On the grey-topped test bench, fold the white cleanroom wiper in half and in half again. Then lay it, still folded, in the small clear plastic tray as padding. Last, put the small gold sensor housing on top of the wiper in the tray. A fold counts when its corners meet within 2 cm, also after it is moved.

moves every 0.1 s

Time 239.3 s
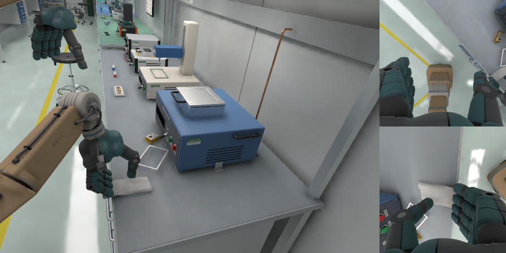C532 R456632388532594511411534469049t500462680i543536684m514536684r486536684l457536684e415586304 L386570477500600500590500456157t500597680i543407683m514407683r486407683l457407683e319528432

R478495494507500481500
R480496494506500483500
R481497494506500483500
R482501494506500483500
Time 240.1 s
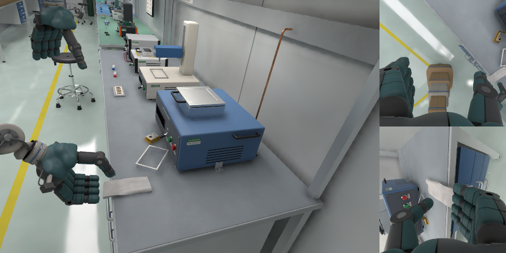C532 R443634384573564524439577480048t500462680i543536684m514536684r486536684l457536684e360605295 L385570478500600500590500456157t500597680i543407683m514407683r486407683l457407683e320527432

R489531495507500478500
R494532498506499480500
R501524502505498486500
R511513506503499492500
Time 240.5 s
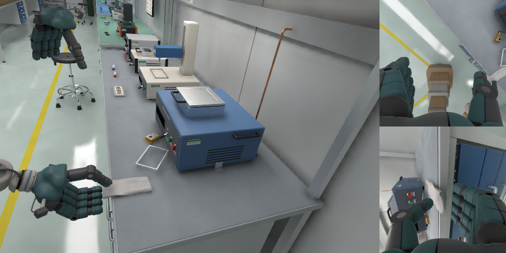C532 R443646383586542529460591486048t500462680i543535684m514535684r486535684l457535684e341604295 L385570478500600500590500456157t500597680i543407683m514407683r486407683l457407683e320527432

R518505507502500496500
R514496506501500498500
R506490502
R499485500
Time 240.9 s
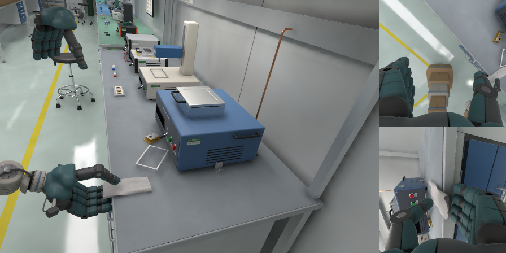C532 R449644386587539529463592488048t500462680i543536684m514536684r486536684l457536684e347605296 L386570478500600500590500456157t500597680i543407683m514407683r486407683l457407683e320527432

R497485499
R499485499499500502500
R501486500499500505500
R501490501499500504500
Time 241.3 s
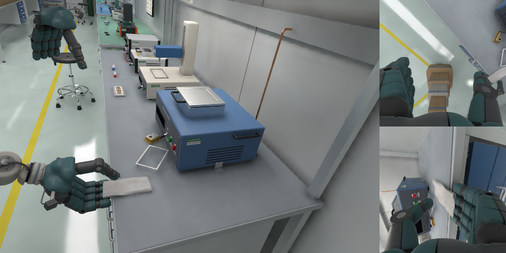C532 R449639385585543529459590486048t500462680i543535684m514535684r486535684l457535684e348605295 L385570478500600500590500456157t500597680i543407683m514407683r486407683l457407683e320527432

hold
hold
hold
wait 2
R499499500
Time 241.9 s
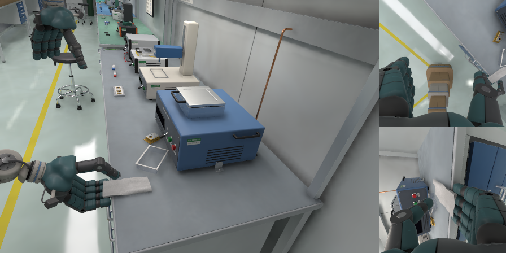C532 R449639386585544529459590486048t500462680i543535684m514535684r486535684l457535684e349605295 L386570478500600500590500456157t500597680i543407683m514407683r486407683l457407683e320527432

R499499500
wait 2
R498499499t500505500i500494500m500494500r500494500l500494500
R498499499500500501500
R498499499t500505500i500494500m500494500r500494500l500494500
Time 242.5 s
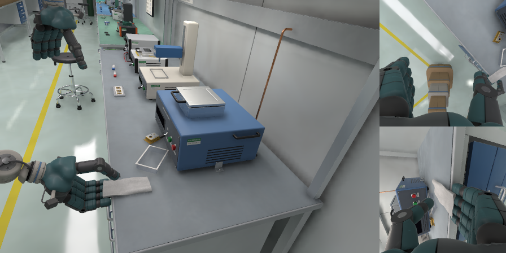C532 R449639386585544529458590486042t500464680i543532684m514532684r486532684l457532684e349605295 L386570478500600500590500456157t500597680i543407683m514407683r486407683l457407683e320527432

R498499499t500505500i500494500m500494500r500494500l500494500
R497499499499500501500t500505500i500494500m500494500r500494500l500494500
R497499499t500505500i500494500m500494500r500494500l500494500
Rt500505500i500494500m500494500r500494500l500494500
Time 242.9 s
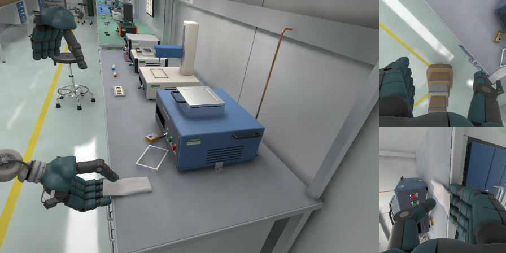C532 R448640385584546528457589485030t500469680i543525684m514525684r486525684l457525684e349605295 L386570478500600500590500456157t500597680i543407683m514407683r486407683l457407683e320527432

R498499499500500501500t500505500i500494500m500494500r500494500l500494500
R498499499t500505500i500494500m500494500r500494500l500494500
R498499499t500505500i500494500m500494500r500494500l500494500
R498499500500500501500t500505500i500494500m500494500r500494500l500494500
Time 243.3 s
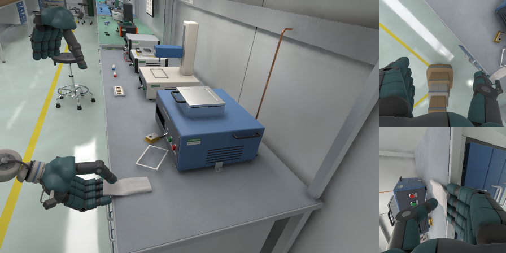C532 R447640385584547528456588485019t500474680i543519684m514519684r486519684l457519684e349605295 L386570478500600500590500456157t500597680i543407683m514407683r486407683l457407683e320527432

R498499500t500505501i500494500m500494500r500494500l500494500
R498499500t500505501i500494500m500494500r500494500l500494500
R498499499499500500500t500505500i500494499m500494499r500494499l500494499
R498498500499500501500t500506499i500493499m500493499r500493499l500493499
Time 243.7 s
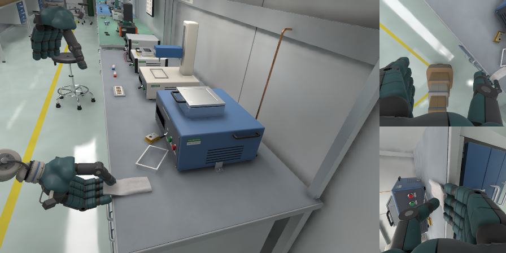C532 R447641385583548528455588484008t500479681i543512684m514512684r486512684l457512684e348605295 L386570478500600500590500456157t500597680i543407683m514407683r486407683l457407683e320527432

R498498500t500506500i500494500m500494500r500494500l500494500
Rt500506500i500495500m500495500r500495500l500495500
R499499499500500500500t500505500i500495500m500495500r500495500l500495500
R498500499500500501500t500506500i500496500m500496500r500496500l500496500
